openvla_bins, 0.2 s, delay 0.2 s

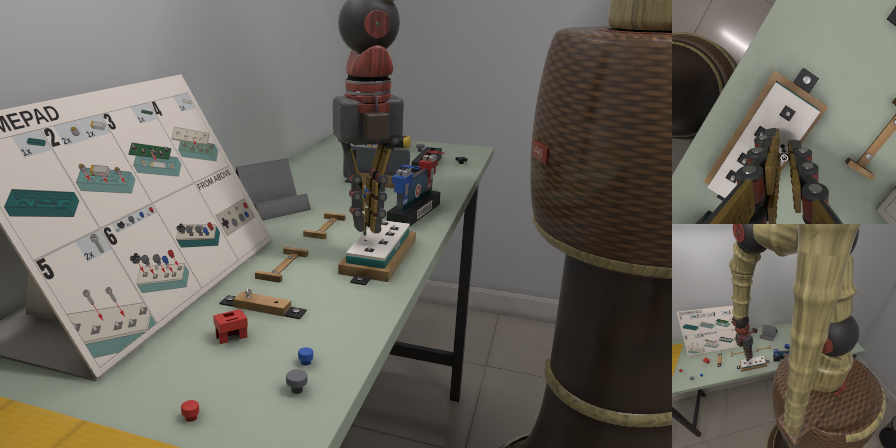R 45 -10 916, 0 94 35, -96 10 -25, 8. Base. Camera 382, 0 -94 -35

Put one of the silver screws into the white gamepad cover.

129 129 129 128 128 128 0 128 128 128
